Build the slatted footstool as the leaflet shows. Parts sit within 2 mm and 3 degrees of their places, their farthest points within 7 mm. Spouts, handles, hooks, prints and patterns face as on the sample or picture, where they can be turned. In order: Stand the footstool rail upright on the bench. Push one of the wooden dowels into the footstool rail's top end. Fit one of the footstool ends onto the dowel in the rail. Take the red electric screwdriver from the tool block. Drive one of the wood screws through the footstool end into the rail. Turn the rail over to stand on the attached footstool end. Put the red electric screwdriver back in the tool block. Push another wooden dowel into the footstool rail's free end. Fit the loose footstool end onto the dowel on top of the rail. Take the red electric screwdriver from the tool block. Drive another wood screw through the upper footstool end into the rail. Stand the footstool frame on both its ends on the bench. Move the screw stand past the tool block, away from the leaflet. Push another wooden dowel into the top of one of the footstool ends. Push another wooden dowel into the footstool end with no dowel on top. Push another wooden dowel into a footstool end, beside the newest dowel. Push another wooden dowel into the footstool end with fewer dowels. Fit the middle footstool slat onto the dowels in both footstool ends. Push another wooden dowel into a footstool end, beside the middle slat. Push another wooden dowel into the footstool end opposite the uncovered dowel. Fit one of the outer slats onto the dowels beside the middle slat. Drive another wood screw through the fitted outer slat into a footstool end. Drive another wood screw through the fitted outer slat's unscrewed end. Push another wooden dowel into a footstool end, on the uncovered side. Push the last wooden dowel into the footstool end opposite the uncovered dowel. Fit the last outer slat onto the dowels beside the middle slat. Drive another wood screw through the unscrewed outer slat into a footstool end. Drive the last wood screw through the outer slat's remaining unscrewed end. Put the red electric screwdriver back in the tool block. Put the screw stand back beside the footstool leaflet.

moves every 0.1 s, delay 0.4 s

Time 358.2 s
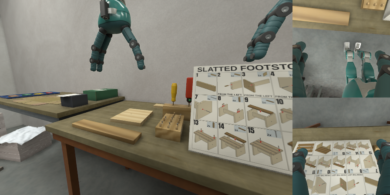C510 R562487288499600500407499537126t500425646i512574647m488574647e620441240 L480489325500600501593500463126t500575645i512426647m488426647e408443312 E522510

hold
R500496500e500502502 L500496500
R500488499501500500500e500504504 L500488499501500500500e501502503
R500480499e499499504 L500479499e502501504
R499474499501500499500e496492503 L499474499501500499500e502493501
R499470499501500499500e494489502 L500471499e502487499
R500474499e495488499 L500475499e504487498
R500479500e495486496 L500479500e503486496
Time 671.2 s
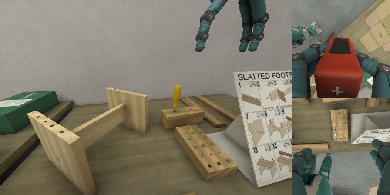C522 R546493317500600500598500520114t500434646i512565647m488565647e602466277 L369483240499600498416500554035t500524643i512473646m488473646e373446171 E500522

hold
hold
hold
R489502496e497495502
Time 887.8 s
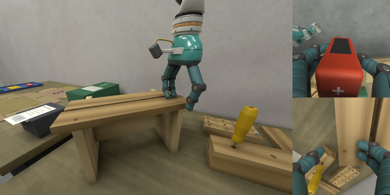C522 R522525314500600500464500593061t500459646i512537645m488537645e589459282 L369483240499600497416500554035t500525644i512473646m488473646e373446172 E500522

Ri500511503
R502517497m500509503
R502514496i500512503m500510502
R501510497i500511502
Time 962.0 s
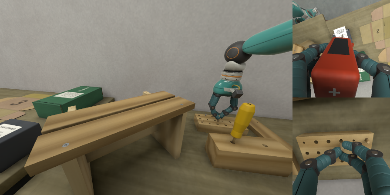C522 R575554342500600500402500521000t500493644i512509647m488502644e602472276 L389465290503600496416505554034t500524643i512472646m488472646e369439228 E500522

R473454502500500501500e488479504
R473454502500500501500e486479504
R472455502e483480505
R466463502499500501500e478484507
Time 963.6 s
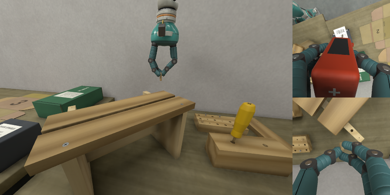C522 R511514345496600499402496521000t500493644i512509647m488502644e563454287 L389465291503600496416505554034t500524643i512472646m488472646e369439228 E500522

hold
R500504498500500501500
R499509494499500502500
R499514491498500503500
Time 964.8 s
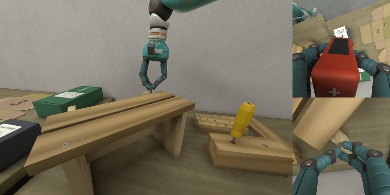C522 R505525343490599497403491521000t500493644i512509647m488502644e560461288 L389465291503600496416505554034t500524643i512472646m488472646e369439228 E500522

R500501500t500509496i500487494
R500503500
R501505500
R500506499
R500506499
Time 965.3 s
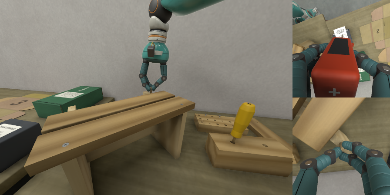C522 R505526343490599497403491521000t500493644i512509647m488502644e560462288 L389465291503600496416505554034t500524643i512472646m488472646e369439228 E500522

hold
hold
hold
R500500500
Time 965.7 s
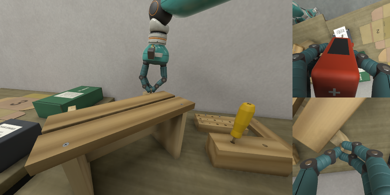C522 R505528343490599497403491521000t500493644i512509646m488502644e560462288 L389465290503600496416505554034t500524643i512472646m488472646e369439228 E500522

hold
hold
hold
R500500500
hold
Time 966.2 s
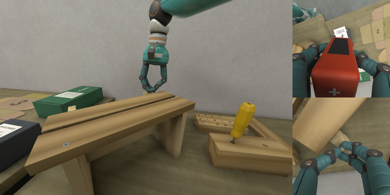C522 R505528343490599497403491521000t500493644i512509646m488502644e560463288 L389465291503600496416505554034t500524643i512472646m488472646e369439228 E500522

hold
hold
Rt500506497i500491496m500498499
Rt500502499i500497499m500499500
Rt500499500i500501500m500501500
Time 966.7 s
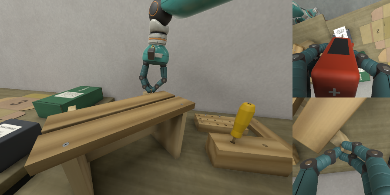C522 R505528343490599497403491521000t500493644i512509646m488502644e560463288 L389465291503600496416505554034t500524643i512472646m488472646e369439228 E500522

Rt500498500i500502500m500503500
Rt500497500i500503500m500504500
Rt500495500i500504500m500506500
Rt500491501i500509500m500511502
Ri500506500m500511502
Rm500509502
hold
Rt500499500m500503501 Lt500457474i500540483
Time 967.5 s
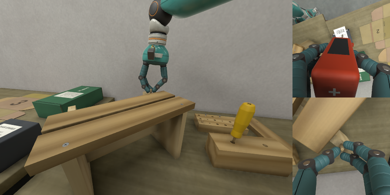C522 R505528343490599497403491521002t500489645i512512646m488505644e560463288 L389465291503600496416505554034t500524643i512472646m488472646e369439228 E500522

R499501500
R498501500
R497501500
R497499501
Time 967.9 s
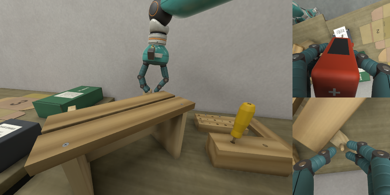C522 R505528343490599497403491521018t500482646i512518647m488516646e560463288 L389465291503600496416505554034t500524643i512472646m488472646e369439228 E500522

R497495501500499500500
R498490500
R499488500
R500489500500500499500
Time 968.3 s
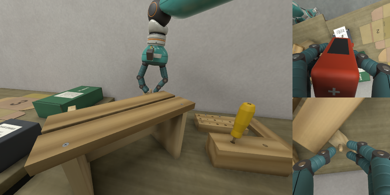C522 R504528343490599497403491521019t500481646i512518647m488517647e559463288 L389465291503600496416505554034t500524643i512472647m488472646e369439228 E500522

R496493499501500496500
R492496498501500493500
R490500498501500491500
R491501498501500491500
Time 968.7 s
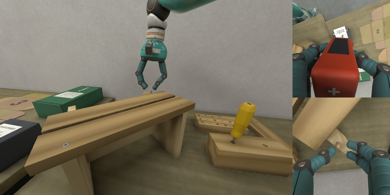C522 R503524343490599497403491521019t500481646i512518647m488517647e558461288 L389465290503600496416505554034t500524643i512472647m488472646e369439228 E500522

R495501499
R499500500501500498500
hold
hold
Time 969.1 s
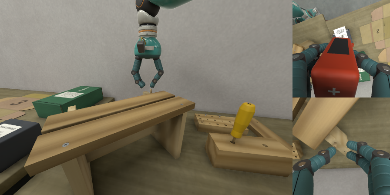C522 R500523343501600498402501520019t500481646i512518647m488517647e551460287 L389465291503600496416505554034t500524643i512472647m488472646e369439228 E500522

R500502500
R499507500500500501500
R499511500
R500513500500501501500
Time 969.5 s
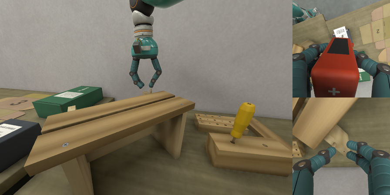C522 R500523343504600499402504521019t500481646i512518647m488517647e547460287 L389465291503600496416505554034t500524643i512472647m488472646e369439228 E500522

R500516499
R500517499
R500517499t500499501
R500517499
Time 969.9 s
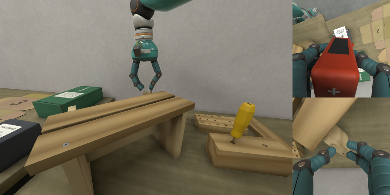C522 R500525343503600499402503521019t500481645i512518647m488517647e547461287 L389465290503600496416505554034t500524643i512472647m488472646e369439228 E500522

R500519500
R499519500t500496503
R499519500
Rt500494504
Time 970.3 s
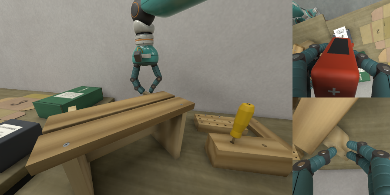C522 R500529343504600500402504522017t500483644i512518647m488517647e547463287 L389466291503600496416505554034t500524643i512472647m488472646e369439228 E500522

Rt500493505
hold
Rt500492506
R498518500t500493504i500499500m500499500
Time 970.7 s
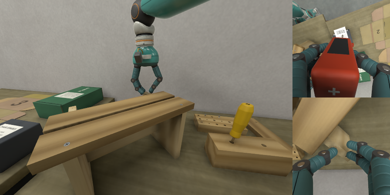C522 R501529343504600500402504522016t500485643i512518647m488517647e547464287 L389466291503600496416505554034t500524643i512472647m488472646e369439229 E500522

R497515500t500499502i500496499m500496499
R496512500t500500501
R496509500m500496499
R495505501t500501500
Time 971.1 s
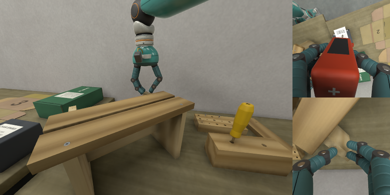C522 R500529343505600500402504522016t500484643i512518647m488517647e547464288 L389466291503600496416505554034t500524643i512472647m488472646e369439229 E500522

R496502500
R497499500t500500502i500503501m500504501
R501497500
R503495499t500500502
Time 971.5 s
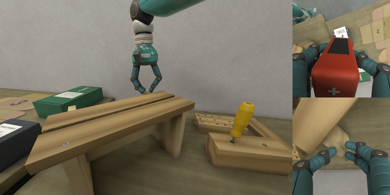C522 R500528343504600499402505522014t500482644i512515646m488514646e546463287 L389465291503600496416505554034t500524643i512472647m488472646e369439229 E500522

R503489499
R504483500500502500500
R514483501500508500500t500500499
R525488501500514500500
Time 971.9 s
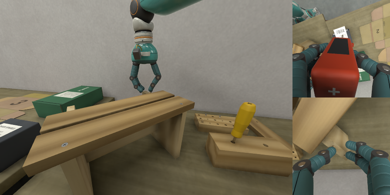C522 R500527343503600499402503521017t500482646i512517646m488516646e547463287 L389465290503600497416505554034t500524643i512472647m488472646e369439228 E500522

R532495500500517501500
R534500500500518501500e533493500
R534502500500518500500
R534502501500518500500
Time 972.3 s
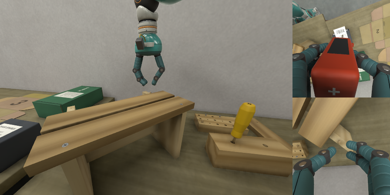C522 R504520343503600500404503529018t500482646i512517647m488517647e551459287 L389465290503600497416505554034t500524643i512472647m488472646e369439228 E500522

R534503500500518501500
R534502500500518501500
R534502500500518500500
R534503501500518500500e523497494
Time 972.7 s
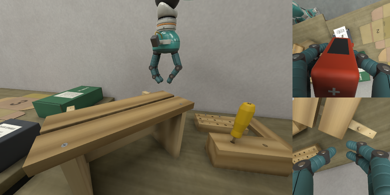C522 R518519343502600500415502553018t500482645i512517647m488517647e565456287 L389465290503600496416505554034t500524643i512472647m488472646e369439228 E500522

R532504501500518500500
R530506500500518500500
R527513499499518500500
R524517500500518501500
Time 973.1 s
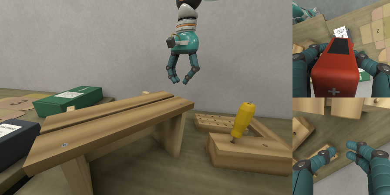C522 R531519343501600500431501572018t500482645i512517647m488517647e578455285 L389465290503600496416505554034t500524643i512472647m488472646e369439228 E500522

R520522500500517501500
R517527500500517500500
R515530500500518500500
R514531500500518500500e505512499
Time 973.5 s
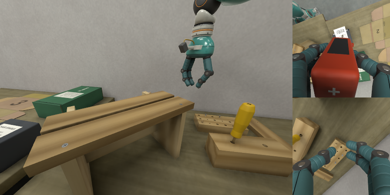C522 R545523343500600499456501590018t500482645i512517647m488517647e587456282 L389465290503600496416505554034t500524643i512472647m488472646e369439228 E500522

R514532500500518500500e504512499
R513532500500518500500e504514499
R513532500500518500500
R513530500500517500500
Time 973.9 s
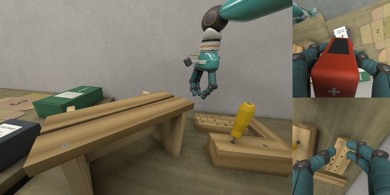C522 R553535344499600499481501598018t500482645i512517647m488517647e591461281 L389465290503600496416505554034t500524643i512472647m488472646e369439228 E500522

R511524499500513500500
R508518499500510501500
R504509500
R501503500500502500500
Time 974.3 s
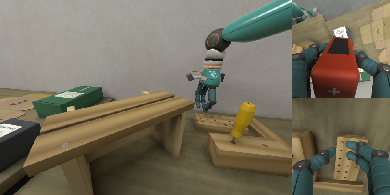C522 R558547344499600499505501600018t500482645i512517647m488517647e593467281 L389465291503600496416505554034t500524643i512472647m488472646e369439228 E500522

hold
hold
R501506500501500499500
R501512500501500498500
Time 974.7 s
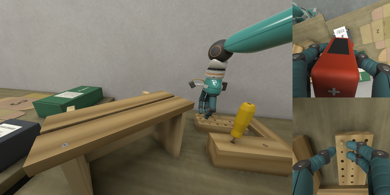C522 R561554344498600499521501598018t500482645i512517647m488517647e594471281 L389465290503600496416505554034t500524643i512472647m488472646e369439228 E500522

R501515499
R500514500501500500500
R500512500
R500508500
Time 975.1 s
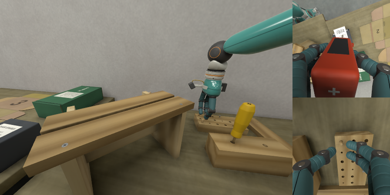C522 R561556344499600500521500598018t500482645i512517647m488517647e594472281 L389465290503600496416505554034t500524643i512472647m488472646e369439228 E500522

hold
R500501500
hold
hold
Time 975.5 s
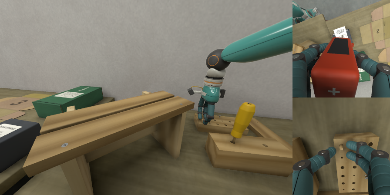C522 R561562344500600500521500598018t500482645i512517647m488517647e593475281 L389465291503600496416505554034t500524643i512472647m488472646e369439228 E500522

R501500499t500504500i500495500m500495500
R501500499499500500500
R501500500t500504500i500495500m500495500
Rt500504500i500495500m500495500
Rt500504500i500495500m500495500
Rt500504500i500495500m500495500
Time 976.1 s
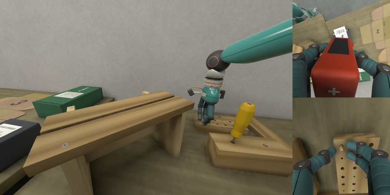C522 R562562343500600500521500598015t500483645i512516647m488515647e593476281 L389465291503600496416505554034t500524643i512472647m488472646e369439228 E500522

Rt500504500i500495500m500494500
Rt500504500i500495500
Rt500502499i500497499m500498499
Rt500506497i500494497m500496497
